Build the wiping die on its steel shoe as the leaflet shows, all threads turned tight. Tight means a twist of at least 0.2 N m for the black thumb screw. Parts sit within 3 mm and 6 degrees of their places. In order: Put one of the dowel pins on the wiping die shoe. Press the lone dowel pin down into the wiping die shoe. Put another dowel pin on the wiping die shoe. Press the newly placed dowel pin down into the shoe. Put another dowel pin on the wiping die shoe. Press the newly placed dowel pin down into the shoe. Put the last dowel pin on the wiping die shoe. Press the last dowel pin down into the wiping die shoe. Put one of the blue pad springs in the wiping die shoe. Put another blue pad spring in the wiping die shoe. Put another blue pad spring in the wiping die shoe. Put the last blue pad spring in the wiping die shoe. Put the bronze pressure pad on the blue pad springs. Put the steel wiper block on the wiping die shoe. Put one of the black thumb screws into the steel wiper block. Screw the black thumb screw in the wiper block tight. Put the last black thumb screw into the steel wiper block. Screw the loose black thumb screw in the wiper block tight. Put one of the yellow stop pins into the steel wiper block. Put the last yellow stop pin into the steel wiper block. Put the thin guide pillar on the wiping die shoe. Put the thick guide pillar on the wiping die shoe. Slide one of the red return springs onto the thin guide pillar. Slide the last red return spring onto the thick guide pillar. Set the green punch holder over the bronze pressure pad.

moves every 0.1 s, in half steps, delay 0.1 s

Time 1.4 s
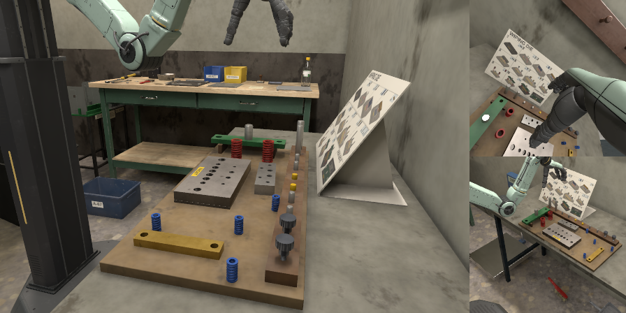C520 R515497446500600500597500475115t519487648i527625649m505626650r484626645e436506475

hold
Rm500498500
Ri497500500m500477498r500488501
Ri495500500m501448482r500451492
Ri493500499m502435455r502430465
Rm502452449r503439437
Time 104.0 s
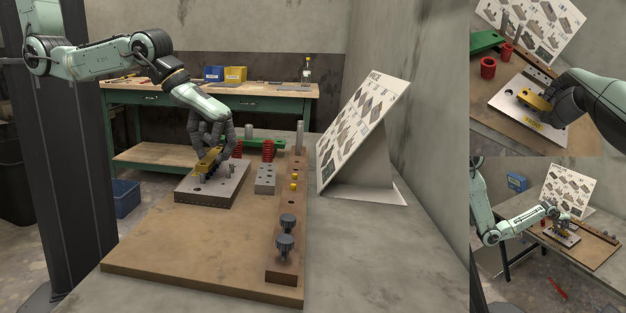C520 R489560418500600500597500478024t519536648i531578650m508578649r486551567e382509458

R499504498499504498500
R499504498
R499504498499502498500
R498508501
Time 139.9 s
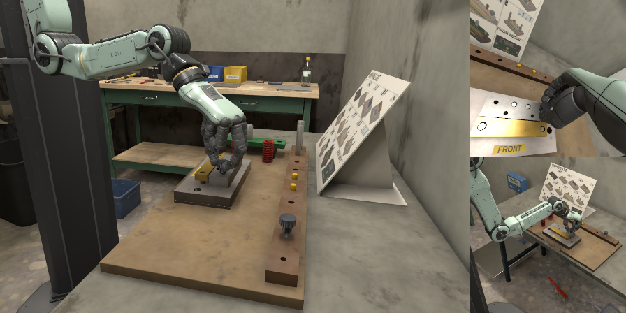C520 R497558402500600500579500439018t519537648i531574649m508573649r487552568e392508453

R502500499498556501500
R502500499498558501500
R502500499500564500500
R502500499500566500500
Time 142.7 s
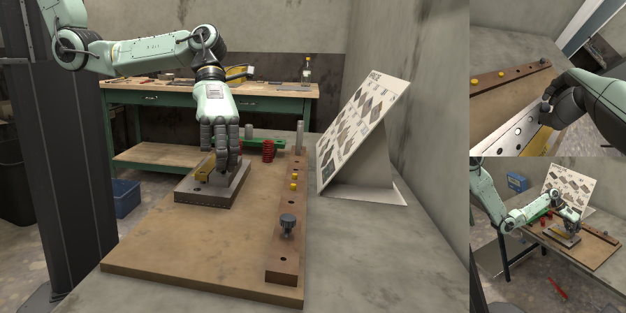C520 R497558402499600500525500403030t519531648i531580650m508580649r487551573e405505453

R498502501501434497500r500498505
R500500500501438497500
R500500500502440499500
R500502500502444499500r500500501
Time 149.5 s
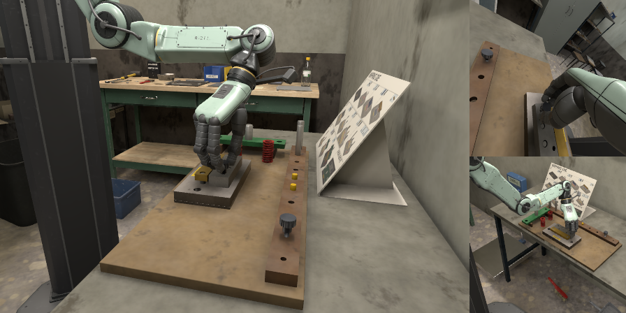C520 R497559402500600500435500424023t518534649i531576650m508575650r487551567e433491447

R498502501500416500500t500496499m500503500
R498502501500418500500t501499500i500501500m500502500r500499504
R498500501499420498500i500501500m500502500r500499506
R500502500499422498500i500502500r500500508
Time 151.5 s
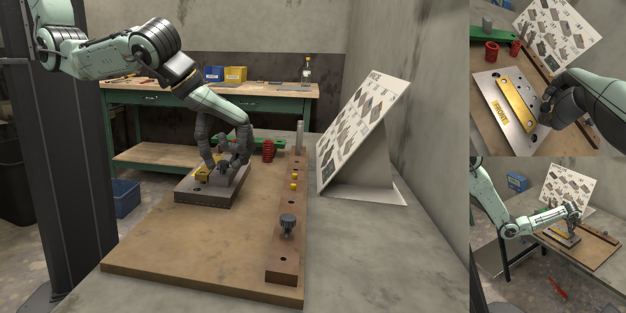C520 R497559402500600500596500529032t519531649i531581650m508581650r487548579e400505443

R500500500501422502500
R500500500501418502500
R500500500501414502500
R500498500501416502500
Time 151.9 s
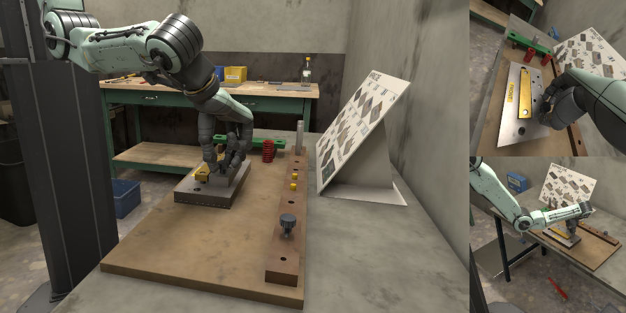C520 R497559402501600499562500578032t519531649i531581650m508581650r487548579e413497431

R500498500501420502500
R500500500501424502500t500504500i500497500m500497500
R500498500499428503500t500505500i500496500m500496500
R498498501499446503500t500505500i500496500m500496500
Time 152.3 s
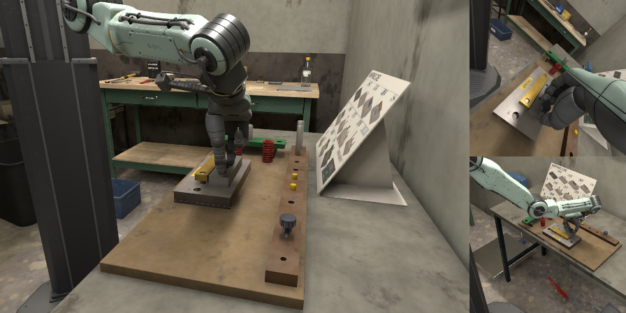C520 R497559402501600500500500600027t519533649i531579650m508579650r487548579e434480419

R498498501499474503500t500505500i500496500m500496500
Rt500504500i500496500m500496500
Rt500499500i500496500m500496500
Ri500495500m500499500
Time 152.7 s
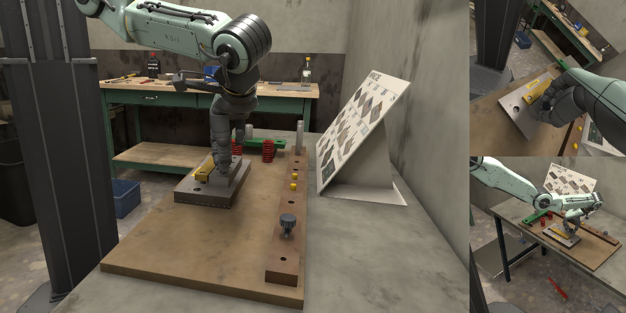C520 R497559402500600500488500599020t519536649i531575650m508575650r487548579e438477418

R500500500500516500500t501505499i500499500
R500500500500542500500t501512497i499498499m500497498r500501498
R499500498500562500500t501515496i499497498m500495498r500500496
R498500501500572500500t502514496i499495498
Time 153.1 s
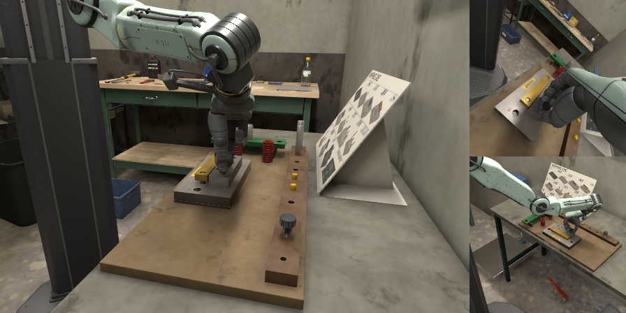C520 R497559402500600500510500600019t519537649i531574650m508574649r487549578e434481420

R499500503500576500500r500500497
R499500503501580497500m500495498r500500497
R499500503501584497500r500500497
R499500503499584498500r500500497
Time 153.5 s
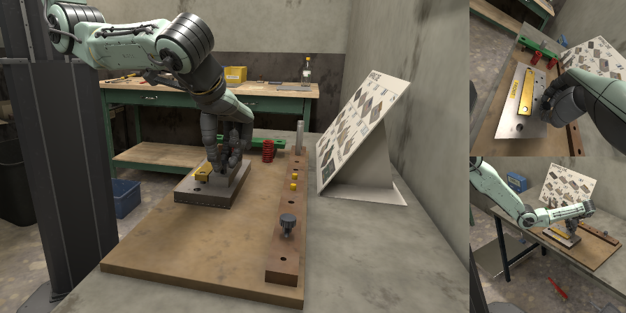C520 R497559402500600500564500577018t519538648i531574650m508574649r487549574e418494427

R501500502500580500500r500501497
R501500502500576500500
R501500502499572498500r500501497
R501498502497568499500
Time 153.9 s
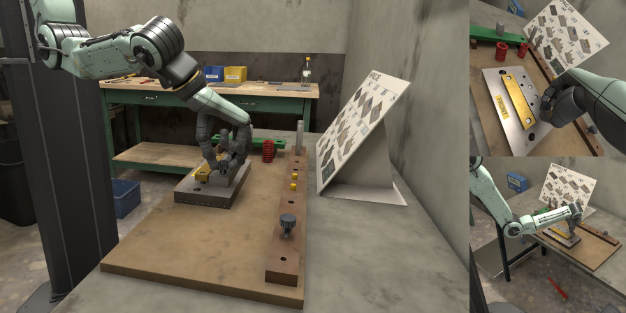C520 R497559402499600501596501527017t519538648i531574650m508574649r487549571e403503439

R501498502497564499500
R503500501499560498500t503512497i499494498r500501498
R503500501499558498500
R502498499498558501500
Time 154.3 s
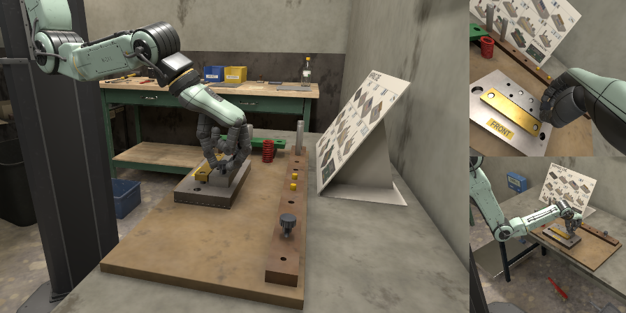C520 R497559402500600501598500480017t519538648i531574650m508574649r487550568e395507448

R503498501498556501500
R503500501497554499500
R502498499499554498500
R502498499500556500500
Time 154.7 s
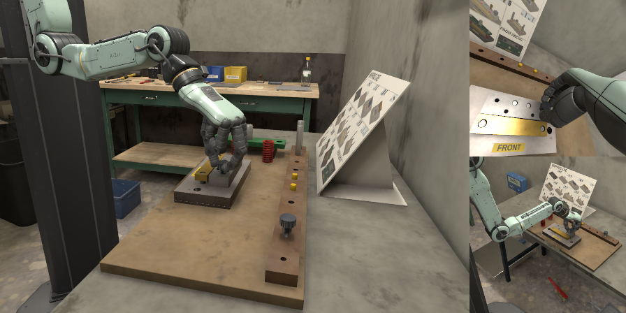C520 R497559402500600500581500441017t519538648i531574649m508574649r487551567e392508453

R504498498498556501500
R502498499498558501500
R502498499498560501500
R504498498498564501500
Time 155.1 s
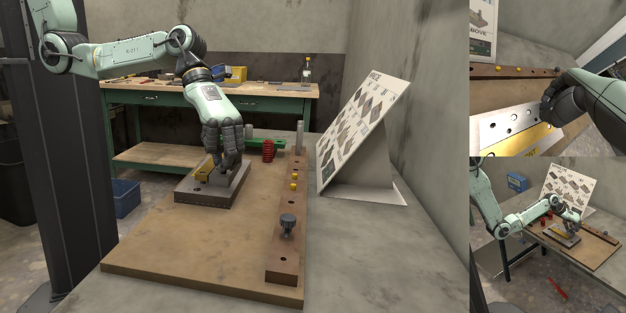C520 R497559402501600500548500412018t520538649i531574649m508573649r487551567e396507454

R502498499500570500500
R502498499501574502500
R504498498501578502500
R501498497499582503500
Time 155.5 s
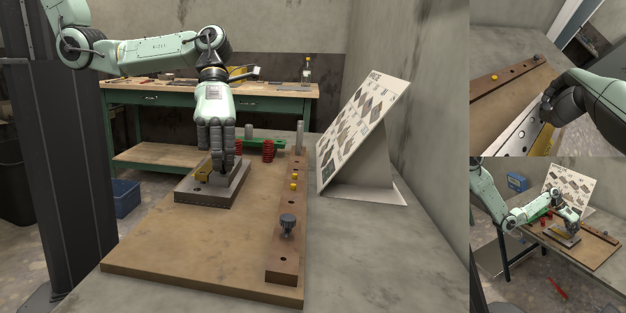C520 R497559402501600500496500400018t519537649i531574649m508573649r487551567e408504453

R501498497499582503500
R501498497501584502500
R501498497501582502500
R501498497501580502500
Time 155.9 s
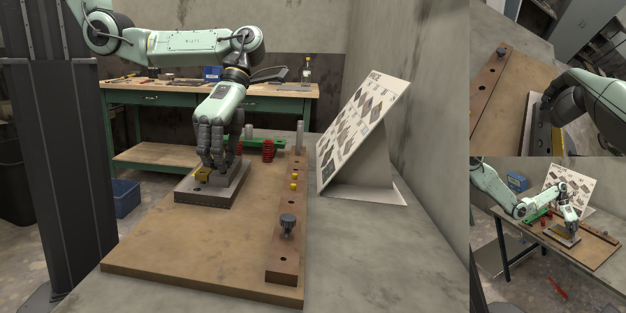C520 R497559402501600499437500422017t519537649i531574649m508573649r487551567e427495449

R500498496501576502500
R498498496503572501500
R498498496503558501500t502509498i499496499m500497499r500501500
R498498496503520501500t501503500i500499500m500499500r500501500
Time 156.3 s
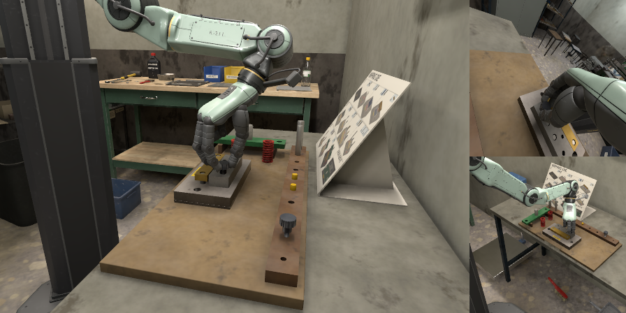C520 R497559402501600499406500467017t519537649i531574649m508574649r487551567e443482442

R499498498503480501500t501500500i500501500m500501500r500499500
R497500499501450502500t501500500r500499500
R499500498500432500500t500499500i500501500m500501500
R500502500500422500500i500502500m500501500
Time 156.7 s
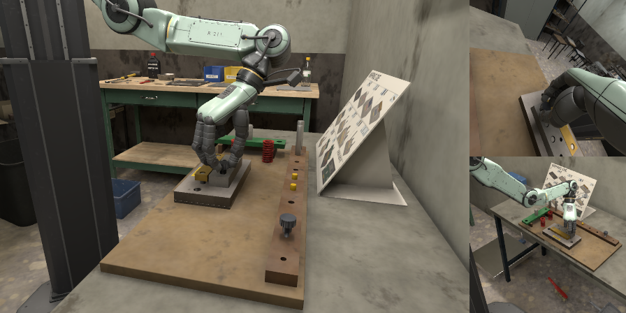C520 R497559402500600500418500443021t520535649i531575649m508575649r487550567e438487445

R498502501500418500500t499497499i500504500m500504500
R498502501500416500500t499495499i500505500m500506500r500499504
R498502501500416500500t500495499r500499506
R498500501500416500500t500498500r500497508
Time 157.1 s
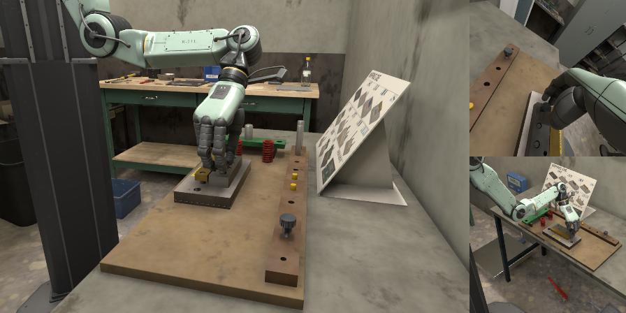C520 R497559402500600500467500406031t519531648i531580650m508581649r487549571e420499451

R498500501499418498500r500499507
R498502501499422498500r500500506
R498502501499424498500
R500500500499428498500r500500502
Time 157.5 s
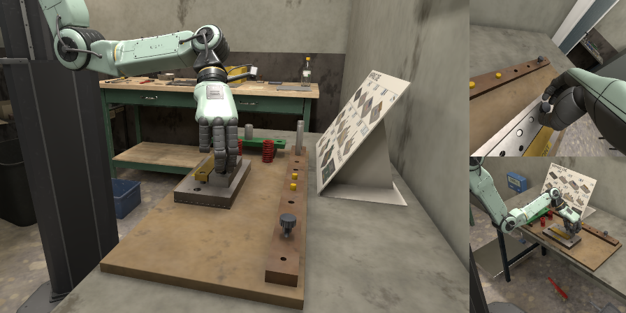C520 R497559402500600500519500402032t519531648i531581650m508581650r487548578e406504453

R500500500500432500500r500500501
R500502500502436499500
R500502500501440497500
R500500500501442497500
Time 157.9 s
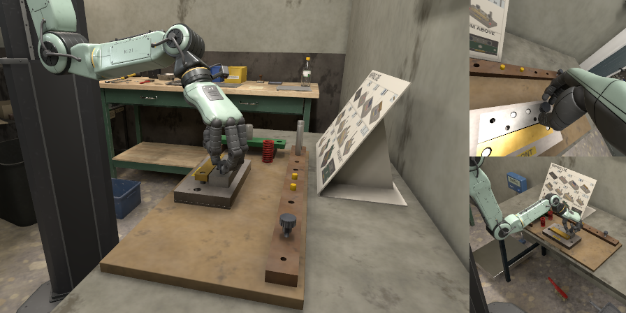C520 R497559402500600500569500427032t519531648i531581650m508582650r487549579e394507454

R498502501500444500500
R500500500500444500500
R500500500502444499500
R501500497502446499500
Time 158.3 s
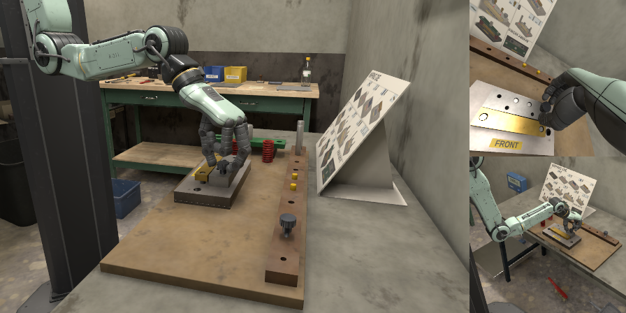C520 R497559402499600500591500458032t519531648i531581650m508582650r487549579e393507452

R499500498502446499500
R500500500502442499500
R500500500500438500500
R499500498500434500500
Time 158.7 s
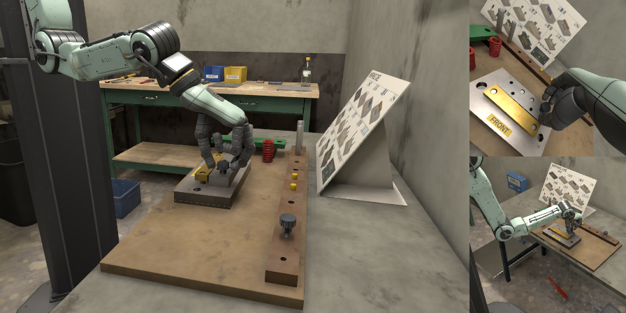C520 R497559402500600500600500500032t519531648i531581650m508582650r487549579e396506447

R499500498500430500500
R500500500501426502500
R500500500501422502500
R502500499501420502500
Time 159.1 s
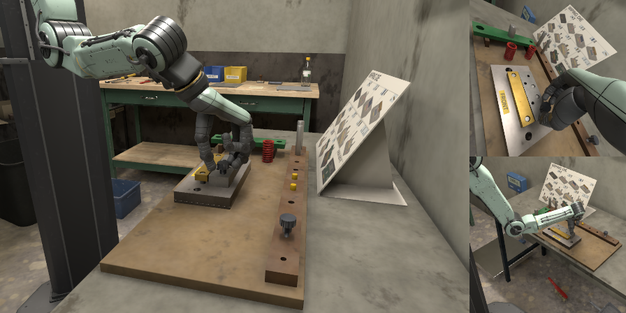C520 R497559402500600499585500553032t519531648i531581650m508582650r487549579e405502438

R500500500501416502500
R500498500501414502500
R500498500501418502500
R500500500501424502500t500502500i500498500m500498500
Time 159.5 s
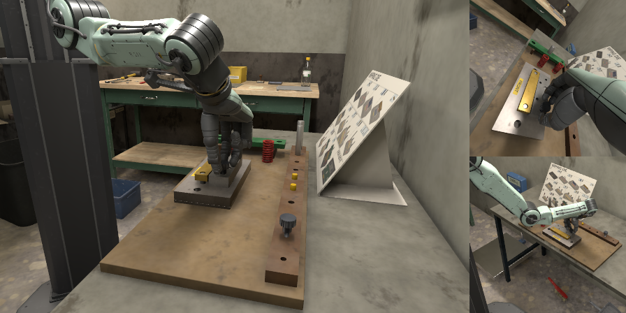C520 R497559402501600500537500593032t519531648i531581650m508582650r487549579e421492425

R500500500499428503500t500505500i500496500m500496500
R498498501499442503500m500496500
R498496501501470502500t500504500i500496500m500496500
R498498501501490502500t500504500i500496500m500496500
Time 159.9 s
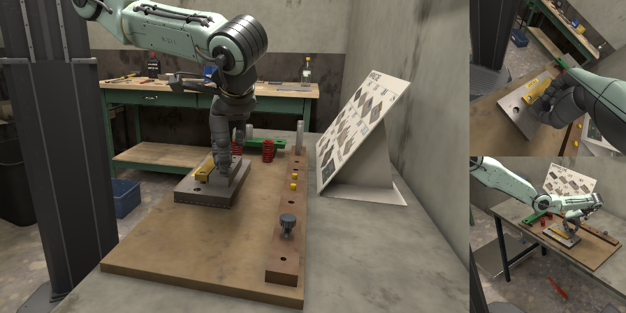C520 R497559402500600500490500599024t519535648i531577650m508578650r487549579e437478419

Rt500499500i500496500m500496500
Ri500496500m500496500
R500500500498512501500i500496500m500501500
R502500499498538501500t501505499i499499499m500499499
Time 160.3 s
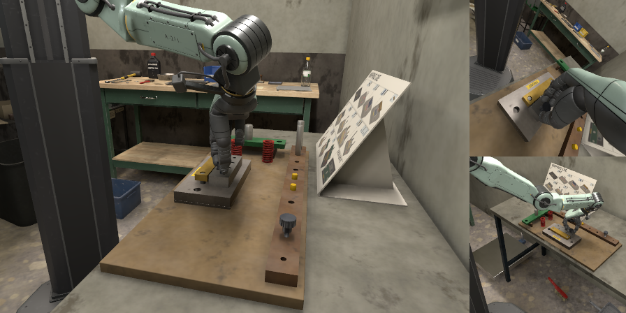C520 R497559402500600500489500599021t519534649i531573650m508574650r487549579e438476418

R500502500500560500500t501511498i499498499m500497498r500500497
R499500498499570498500t502515497i498495498m500494498
R499500498499574498500t502513497r500500496
R498500501502580499500i499493498m500494498r500500497
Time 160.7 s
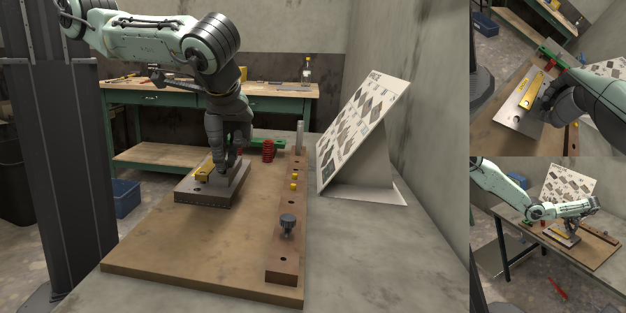C520 R497559402499600500541501591018t519538648i531574650m508574649r487549576e423491424

R499500503502582499500r500500497
R501500502499582498500r500500497
R500500500499582498500r500501497
R498500501499578498500
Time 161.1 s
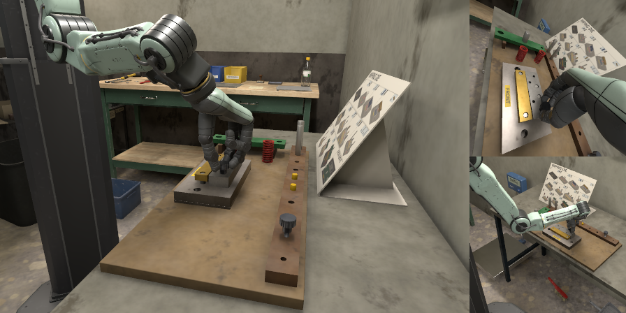C520 R497559402499600501583500556017t519537648i531573650m508573649r487549573e410499433

R500500500498572501500r500501497
R500500500498568501500
R500500500499564498500r500501497
R500500500497560499500
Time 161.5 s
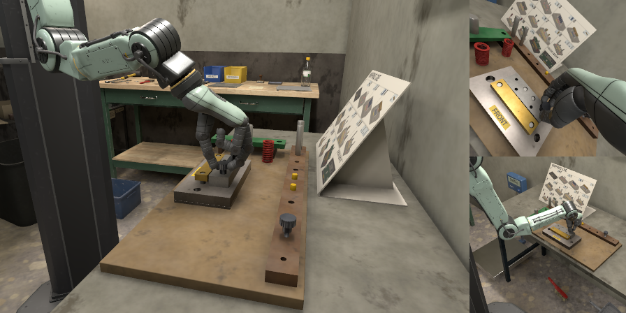C520 R497559402499600501600500505017t518537648i531573650m508573649r487550570e399505444

R500500500497558499500
R501500502500558500500r500501499
R500500500500556500500
R500500500498554501500
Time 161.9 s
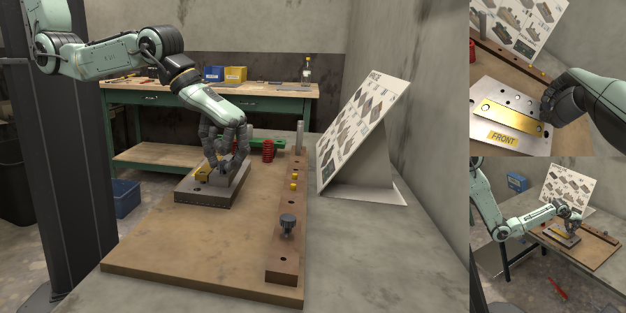C520 R497559402500600501592500461017t518537648i531573650m508573649r487551568e393507451

R500500500498554501500
R502500499500554500500
R502500499500556500500
R500500500500558500500
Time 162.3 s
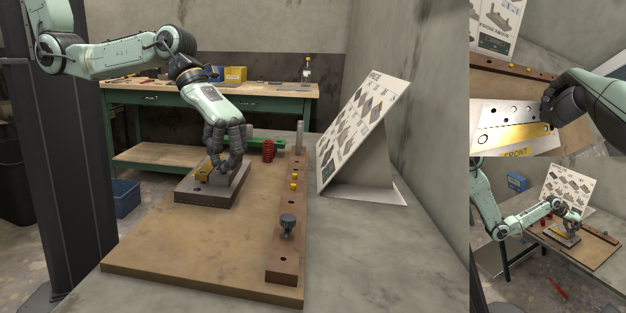C520 R497559402500600501568500427017t519537648i531573650m508573649r487552568e393507453

R500500500500560500500
R502500499498564501500
R502500499499568503500
R502500499501574502500
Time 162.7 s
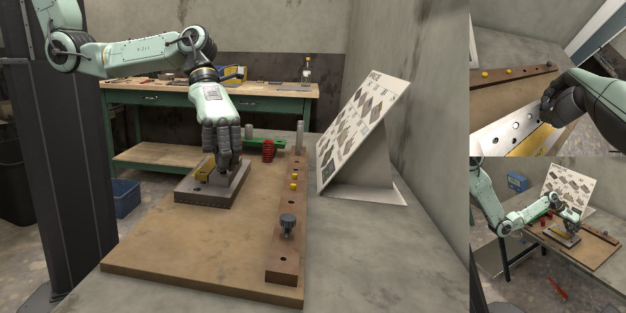C520 R497559402501600500527499404017t519537648i531573650m508573649r487552568e400506454

R502500499501578502500
R502500499501580502500
R502500499501582502500
R499500498501584502500
